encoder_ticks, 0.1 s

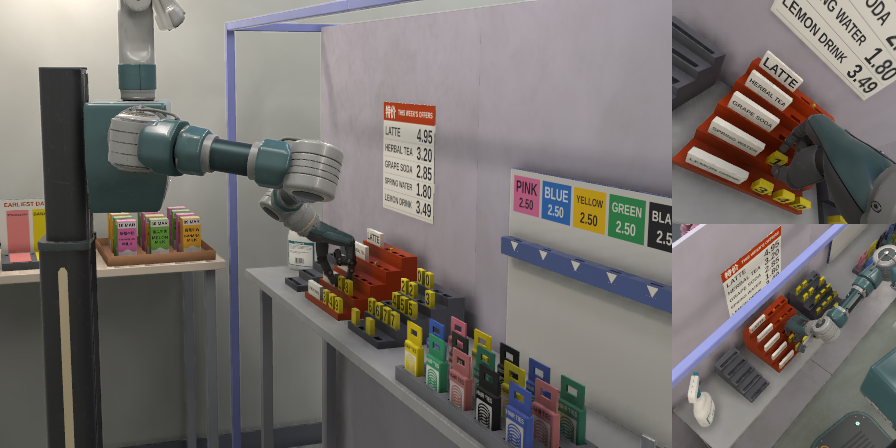R joints 83 22 -110 120 25 -80 103, 473 63 73, 17 3 -99, 97 16 17, 10, tips 15 29 125, 15 65 126, 6 44 68, -10 40 61, -22 40 54. Torso joints 623. Base. Camera 218 -1996 519, 12 98 -16, 99 -12 0
2994,2304,799,3412,2333,1136,3217,10,15,29,125,15,65,126,6,44,68,-10,40,61,-22,40,54,623,0,0,2048

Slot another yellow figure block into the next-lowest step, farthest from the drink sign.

3025,2316,813,3428,2368,1135,3204,11,15,29,125,15,65,126,6,44,72,-10,41,62,-22,40,57,626,0,0,2048
